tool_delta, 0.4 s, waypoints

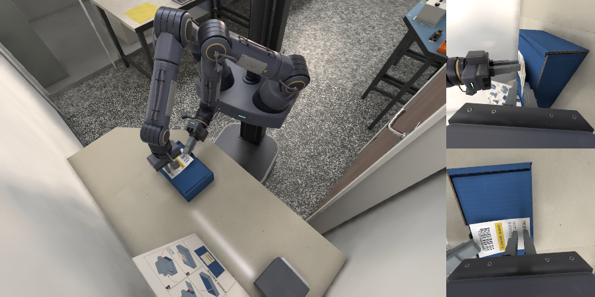R -229 756 385, -3 100 -3, -71 -4 -70, 12. L -167 746 454, -40 27 -88, 21 96 20, 12. Base. Camera 839, -2 85 53, 100 3 0

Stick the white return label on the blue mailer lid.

R500500505500500500499 L483505483 B500500500
